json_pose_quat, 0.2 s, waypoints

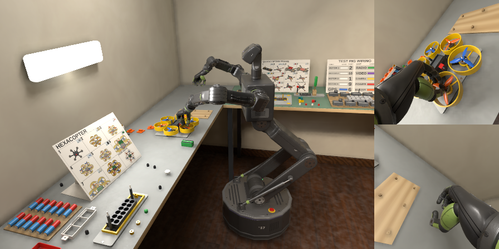R 398 -393 1010, 1 0 -100, 94 -34 1, 11, tips 17 29 106, 18 65 108, 6 44 74, -10 40 66, -21 39 59. L 489 73 888, 4 -4 -100, -74 67 -6, 21, tips 17 -26 125, 23 -62 125, 6 -62 125, -10 -40 66, -22 -40 59. Base. Camera 311 1711 1590, 9 -91 -39, -99 -7 -8
{"right": {"position": [0.398, -0.393, 1.010], "rotation": [0.002, 0.819, 0.574, 0.006], "gripper": 0.011, "thumb": [0.017, 0.029, 0.106], "index": [0.018, 0.065, 0.108], "middle": [0.006, 0.044, 0.074], "ring": [-0.010, 0.040, 0.066], "little": [-0.021, 0.039, 0.059]}, "left": {"position": [0.489, 0.073, 0.888], "rotation": [0.013, -0.404, 0.914, -0.026], "gripper": 0.021, "thumb": [0.017, -0.026, 0.125], "index": [0.023, -0.062, 0.125], "middle": [0.006, -0.062, 0.125], "ring": [-0.010, -0.040, 0.066], "little": [-0.022, -0.040, 0.059]}, "base": [0.000, 0.000, 0.000]}

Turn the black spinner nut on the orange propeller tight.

{"right": {"position": [0.400, -0.393, 1.009], "rotation": [0.001, 0.819, 0.574, 0.005], "gripper": 0.010, "index": [0.017, 0.065, 0.108], "middle": [0.006, 0.044, 0.073]}, "left": {"position": [0.489, 0.089, 0.887], "rotation": [0.014, -0.404, 0.914, -0.027], "gripper": 0.013, "thumb": [0.012, -0.034, 0.123], "middle": [0.006, -0.063, 0.125], "little": [-0.022, -0.039, 0.059]}}
